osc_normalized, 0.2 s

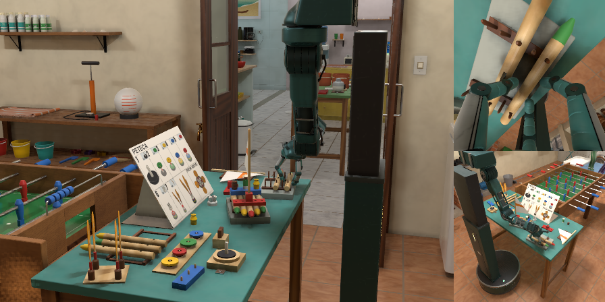R 183 -417 50, 9 2 -100, -99 -10 -10, 43, tips 0 -30 152, 26 15 153, -26 15 152. Base. Camera -168 1637 668, 28 -93 -23, -96 -29 -1

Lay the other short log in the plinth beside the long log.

[0.002, 0.005, 0.093, 0.000, 0.000, 0.000, 0.42, 0.000, 0.000, 0.000, 0.000, 0.000, 0.000, 0.000, 0.000, 0.000, 0.000, 0.000, 0.000]
